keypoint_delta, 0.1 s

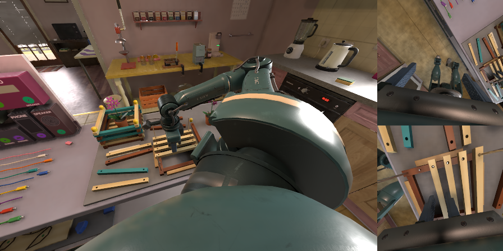R -66 437 336, 0 100 0, -29 0 96, 25. L -387 107 -36, 0 100 0, 52 0 86, 110. Base. Head -59 43. Camera 513, 0 68 73, 100 0 0

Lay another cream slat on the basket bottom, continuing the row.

R500458500500500500500500500 L500500500
